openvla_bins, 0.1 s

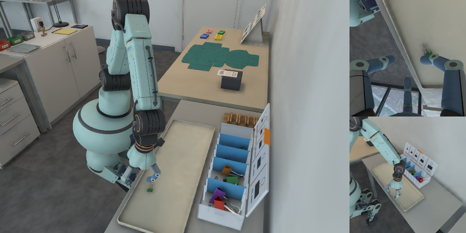R -129 209 839, -23 77 60, 34 64 -69, 60, tips 0 -39 141, 33 19 140, -32 19 139. Base. Camera 714, 0 -81 -59

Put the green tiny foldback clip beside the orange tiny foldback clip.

132 128 127 128 125 117 73 128 132 127 125 126 128 130 127 128 128 128 128
